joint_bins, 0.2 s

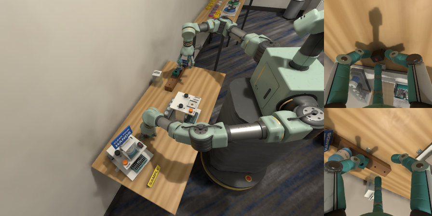R joints 90 65 -81 106 -130 123 106, 453 -380 198, 0 0 -100, 30 95 0, 63, tips 0 -40 146, 35 20 146, -34 20 147. L joints 82 12 -103 50 -116 71 -165, 699 118 31, 27 -3 -96, -95 11 -28, 34, tips 0 25 146, 22 -13 146, -22 -12 147. Torso joints 305. Base. Camera 494 548 884, 11 -60 -79, -99 -9 -7

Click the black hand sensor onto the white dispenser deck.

128 128 128 128 128 128 128 114 128 128 128 128 128 128 128 128 128 127 128 128 128 128 127 128 22 128 122 128 122 131 128 133 131 128 128 128 128 128
